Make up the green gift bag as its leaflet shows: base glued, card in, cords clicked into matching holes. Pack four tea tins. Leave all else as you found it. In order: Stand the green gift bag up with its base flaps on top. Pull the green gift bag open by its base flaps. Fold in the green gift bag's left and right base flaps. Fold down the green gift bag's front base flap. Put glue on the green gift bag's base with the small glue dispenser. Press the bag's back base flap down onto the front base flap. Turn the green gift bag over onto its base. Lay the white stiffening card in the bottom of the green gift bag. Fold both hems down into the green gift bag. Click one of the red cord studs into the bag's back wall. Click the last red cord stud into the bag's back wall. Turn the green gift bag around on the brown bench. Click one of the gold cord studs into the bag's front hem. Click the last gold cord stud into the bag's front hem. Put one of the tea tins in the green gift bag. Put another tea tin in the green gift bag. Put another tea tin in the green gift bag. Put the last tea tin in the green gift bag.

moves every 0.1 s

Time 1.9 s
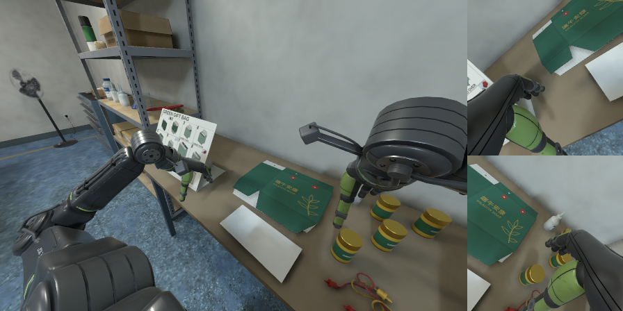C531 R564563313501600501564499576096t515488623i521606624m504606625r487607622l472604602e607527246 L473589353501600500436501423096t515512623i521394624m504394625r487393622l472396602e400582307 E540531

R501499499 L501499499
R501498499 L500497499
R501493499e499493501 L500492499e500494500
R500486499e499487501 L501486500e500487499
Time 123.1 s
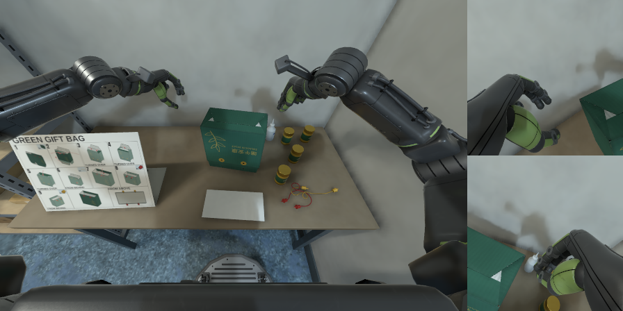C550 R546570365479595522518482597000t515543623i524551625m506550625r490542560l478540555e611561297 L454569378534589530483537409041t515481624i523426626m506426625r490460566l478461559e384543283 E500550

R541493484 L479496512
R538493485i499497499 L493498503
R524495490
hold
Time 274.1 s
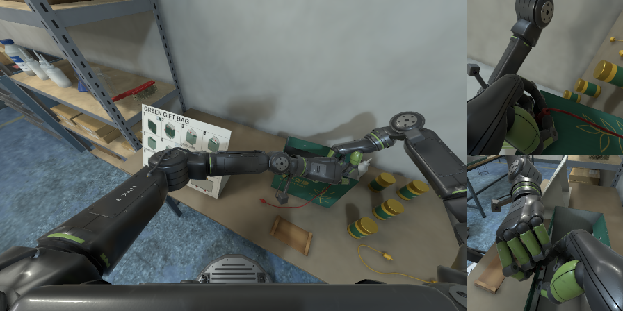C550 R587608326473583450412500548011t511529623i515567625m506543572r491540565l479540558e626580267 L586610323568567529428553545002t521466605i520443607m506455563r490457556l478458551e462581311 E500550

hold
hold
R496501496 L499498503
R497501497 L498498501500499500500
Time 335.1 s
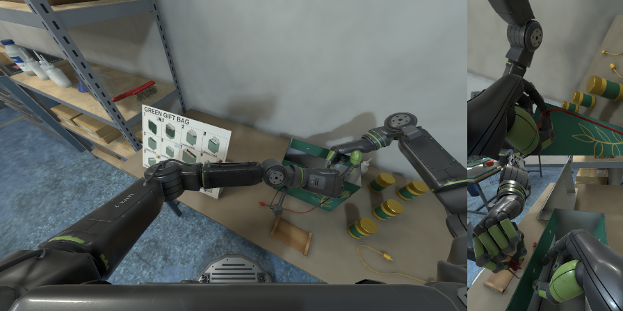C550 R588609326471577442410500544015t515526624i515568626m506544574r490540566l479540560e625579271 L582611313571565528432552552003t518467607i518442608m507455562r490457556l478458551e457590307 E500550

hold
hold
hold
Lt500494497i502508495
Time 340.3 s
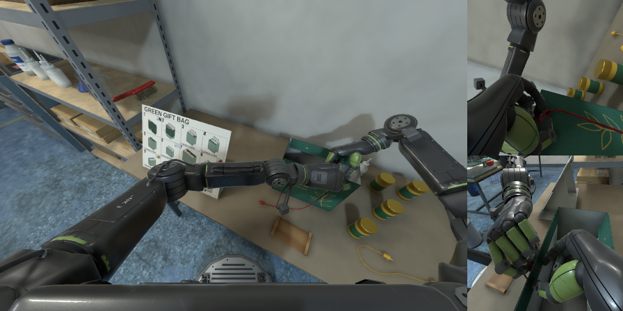C550 R587609324471577442410500545015t515526624i515568626m506544574r490540566l479540560e625579269 L585610319568563538427551545003t518467606i519442608m507455562r490457556l478458551e460590307 E500550

hold
hold
Rt501500500
hold
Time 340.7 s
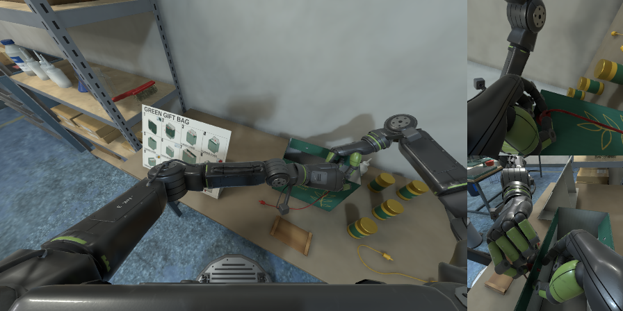C550 R587609324471577442410500545015t515526624i515568626m506544574r490540566l479540560e625579269 L585610319568563538427551545003t518467606i519442608m507455562r490457556l478458551e460590307 E500550

Lt500492497i501510494
R498499498 L500499500
R498499497 L500499501
R498499496 L500499502t500491496
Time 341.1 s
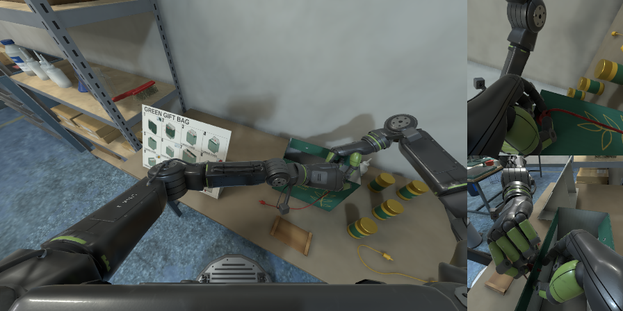C550 R587609324471577443411500545015t514526624i515568625m506544574r490540566l479540560e626579269 L585610319568563537427552545003t519467607i518443608m507455562r490457556l478458551e460589307 E500550

L500499502
Rt502500500
hold
Ri501500499
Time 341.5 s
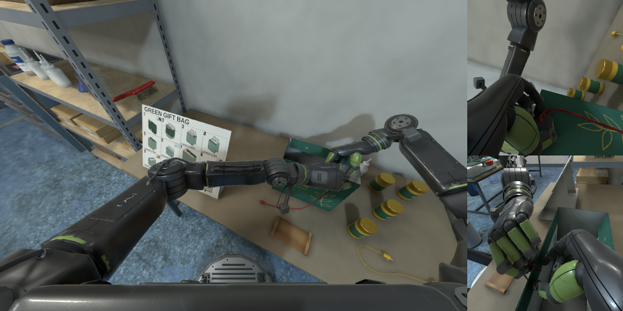C550 R587609324471577443411500545015t514526624i515568625m506544574r490540566l479540560e626579269 L585610320568563537427552545003t519467607i518443607m507455562r490457556l478458551e460588308 E500550

Rt503500500
R497499496 L500499502
Ri501499500 L500499503
R497499495
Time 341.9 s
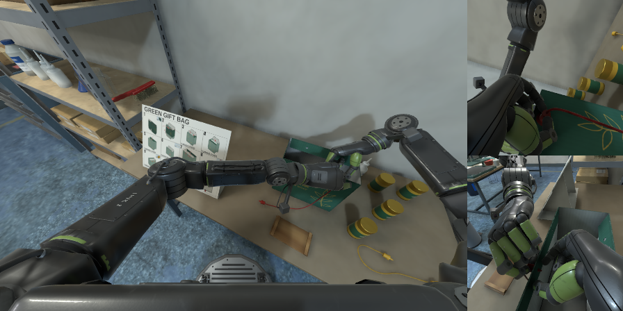C550 R587609324471577443411500545015t514526624i515568625m506544574r490540566l479540560e626578269 L585610320568563537427552545003t519467607i518443607m507455562r490457556l478458551e460588308 E500550

Ri501499501 L501499504
R496500494t504500501
L500499504501499500500t497492496
Rt505501501
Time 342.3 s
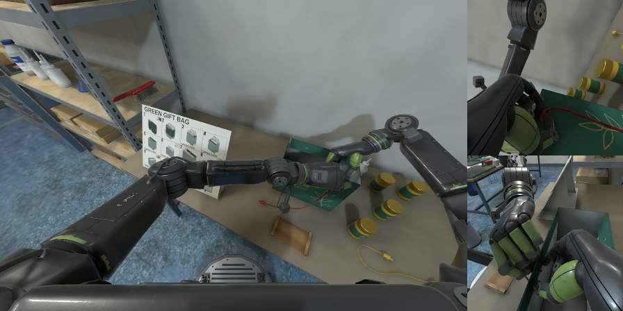C550 R587609324471577443411500545015t513526625i515568625m506543574r490540566l479540560e626578269 L585610320568563538427551545003t520467606i518442607m507455562r490457556l478458551e460588308 E500550

hold
Rt506500500
R497500496i502500501 L500500503t498495498i501506497
R498500497 L499500501t499499500i500501500
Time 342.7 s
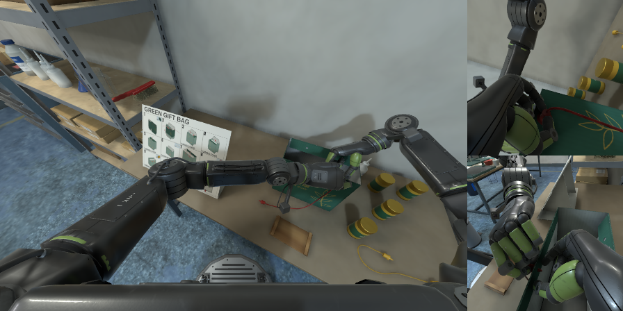C550 R587609324471577443411500545015t514526625i515568626m506543574r490540566l479540560e626578269 L585610320568563538427551545003t520467606i518442607m507455562r490457556l478458551e460588308 E500550

R499500498 L498500499t500502500i500498500
R499499500t506500500i501500500 L498499497t500504500i500496500
R499499501 L498499496t499509500i499491500m500501502r500501501l500501501
Rt500500499 Lt498509502i499490501m500501506r500501502l500500503
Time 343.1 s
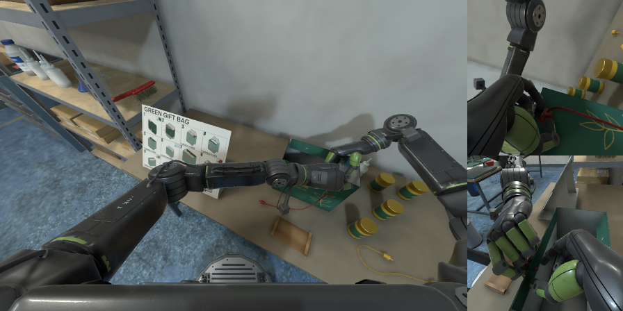C550 R587609325471577442410500545015t520526625i517568626m506544574r490540566l479540560e625579270 L585611320567563538427551545012t520473606i518436607m507455563r490458556l478459552e460590307 E500550

Rt496500500i499500500 Lt497505500r500502506l501502505
Li499497500m500500506r500501504l500501503
Rt497500500 Lt498499499m500500506r500503504l501502505
Ri499500499 Lr500502503
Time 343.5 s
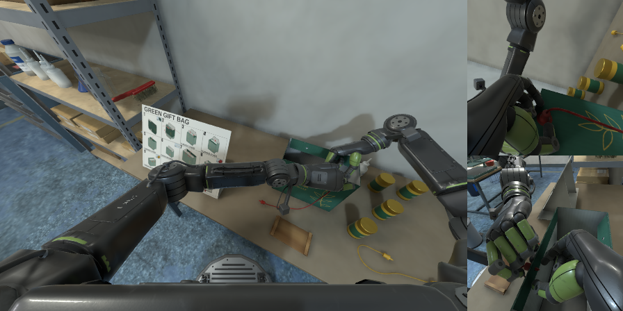C550 R587609325471577442410500544015t516526624i516568626m506544574r490540566l479540560e625579270 L585611319568563538427551545017t517476606i517431607m507456572r490460562l478461557e460590307 E500550

Rt499500500 Lm500500504r500501503l501501503
Lr500500502l500500502
Lr500500502
Lr500500502
Lr500499501
L498498498r500499501
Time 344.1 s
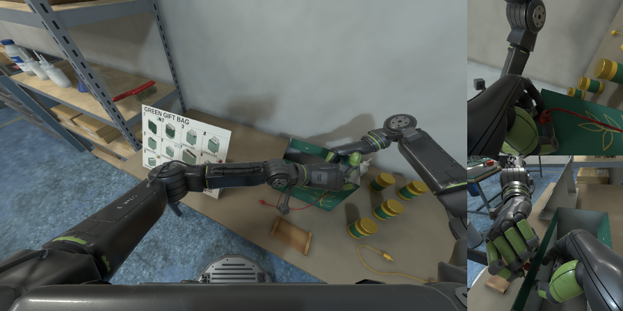C550 R587609325471577442410500544015t515526624i515568625m506544574r490540566l479540560e625579270 L585610319568563538427551545017t517475606i517431607m507456574r490460566l478461560e460590307 E500550

hold
L499499498
hold
hold
R501494503 L494494495
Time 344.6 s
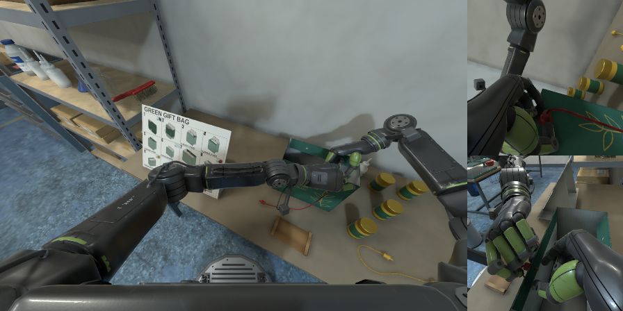C550 R587609325471576442410500544015t515526624i515568625m506544574r490540566l479540560e625579270 L584610319568563538427551545017t517475606i517431607m507456574r490460566l478461560e460591307 E500550

R503488506501500499500 L488489491e491504499
R501480505506500497500 L485488490e488501501
R500473502512500494500 L485488489
R500469501515500493500 L483490480
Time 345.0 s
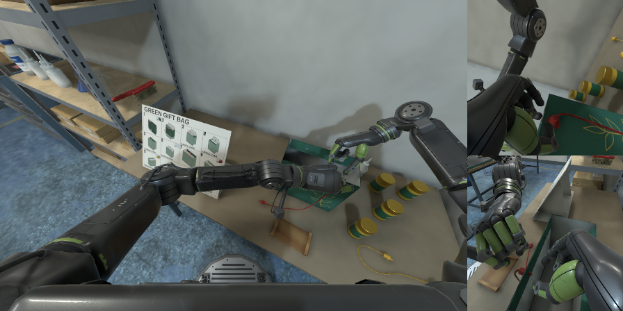C550 R589600327476585452410500544015t515526624i515568625m506544574r490540566l479540560e626575270 L578606314568563538427551545017t517475606i517431607m507456574r490460566l478461560e455593305 E500550

R500470500514500494500 L482491474
R499481499508500496500 L488495482
R499493499
L499499500
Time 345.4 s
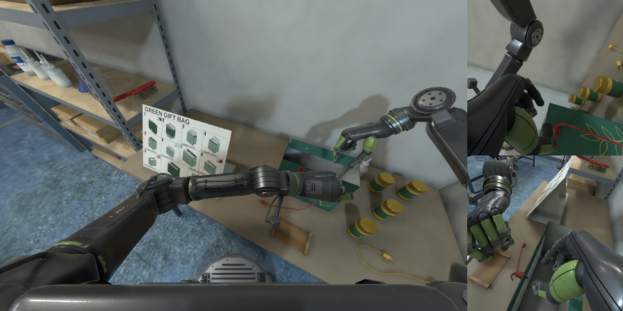C550 R589594328481590461410500544015t515526624i515568625m506544574r490540566l479540560e629572268 L575604309567563538427551545017t517475606i517431607m507456574r490460566l478461560e451599302 E500550

hold
hold
hold
hold
